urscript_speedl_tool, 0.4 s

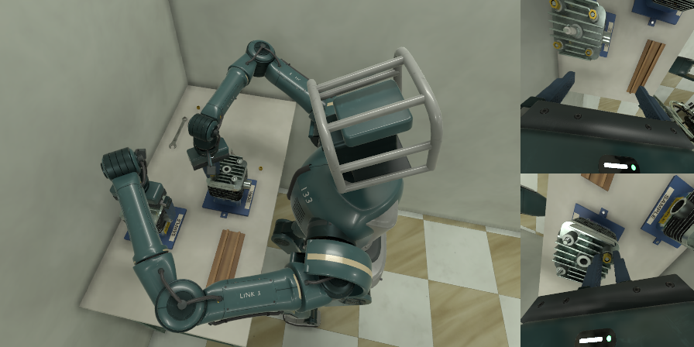R -141 820 535, -1 100 0, -90 0 -44, 21. L -279 739 362, -1 100 0, 98 1 -21, 110. Base. Camera 1016, 1 84 54, 100 -1 0

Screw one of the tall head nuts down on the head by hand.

speedl(in_tool([0.000, 0.001, 0.002, 0.01, 0.01, -2.18]), a=5) # right
rq_move(206) # right
speedl(in_tool([0.000, 0.000, 0.000, 0.00, 0.00, 0.00]), a=5) # left
rq_move(0) # left
set_base([0.000, 0.000, 0.000])
